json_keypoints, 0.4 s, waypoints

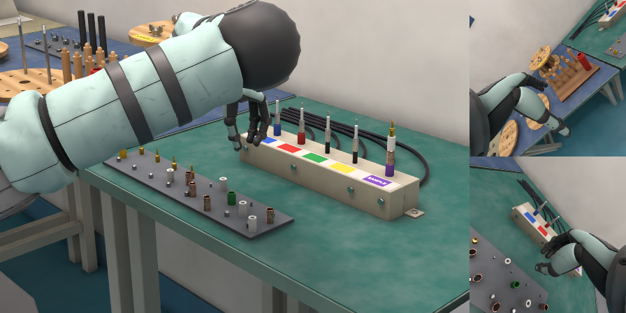R 579 -97 104, 1 0 -100, 100 -1 1, 19, tips 13 23 105, 20 55 105, 6 55 106. L 372 467 290, 0 0 -100, -100 0 0, 81, tips 13 10 103, 18 -89 104, 3 -90 105. Base. Camera -185 -946 544, 61 70 -38, 75 -66 -2
{"right": {"points": [576.9, -96.5, 223.6, 558.9, -96.4, 103.4, 598.1, -96.7, 103.9], "thumb": [12.8, 23.2, 105.0], "index": [20.4, 54.9, 105.5], "middle": [5.6, 55.1, 105.6]}, "left": {"points": [372.7, 467.0, 410.0, 322.2, 466.6, 290.1, 422.8, 466.6, 290.0], "thumb": [12.7, 10.3, 103.3], "index": [17.8, -89.0, 104.3], "middle": [3.5, -89.5, 105.2]}, "base": [0.0, 0.0, 0.000]}

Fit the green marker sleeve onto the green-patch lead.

{"right": {"points": [541.0, -101.9, 176.1, 521.6, -101.9, 56.0, 560.9, -102.2, 56.1], "thumb": [13.0, 23.2, 105.0], "index": [20.4, 54.8, 105.5], "middle": [5.5, 55.2, 105.5]}, "left": {"points": [372.9, 466.7, 410.0, 322.4, 466.5, 290.1, 423.0, 466.5, 290.0]}, "base": [-0.1, 0.1, 0.000]}
